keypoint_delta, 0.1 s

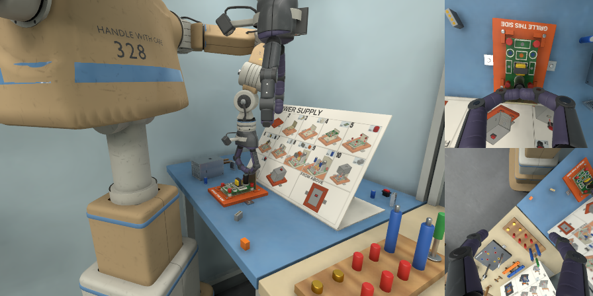R 78 42 361, 0 100 0, 33 0 94, 108, tips 0 -63 146, 0 62 147. L 70 289 712, 0 100 0, -56 0 83, 0, tips 0 7 127, 0 -4 127. Base. Camera 350, -1 27 96, 100 3 0

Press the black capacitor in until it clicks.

R499500500505500515495500487t500506500i500489500 L499469497485499522513499478t500518505i500480504 B500500500
